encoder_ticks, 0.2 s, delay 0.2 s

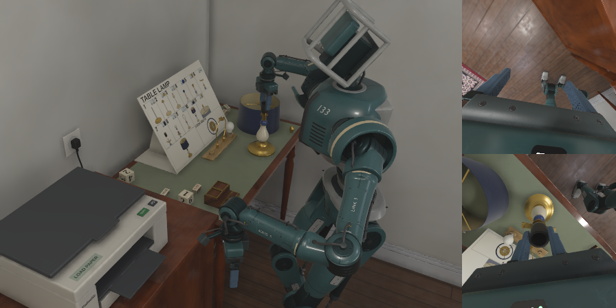R joints 112 132 -106 114 77 -97 142, 149 -579 952, -1 0 -100, -34 94 0, 34. L joints 43 58 -53 107 66 -92 41, 418 301 880, 0 1 -100, 0 -100 -1, 110. Torso joints 433. Base. Camera 586 1262 1885, -13 -83 -54, -99 13 4
3324,3555,846,3342,2921,943,3668,34,2538,2708,1444,3268,2804,999,2515,110,433,0,0,2048

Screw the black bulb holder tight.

3335,3559,842,3343,2914,937,3742,29,2537,2707,1444,3267,2804,1000,2514,110,433,0,0,2048
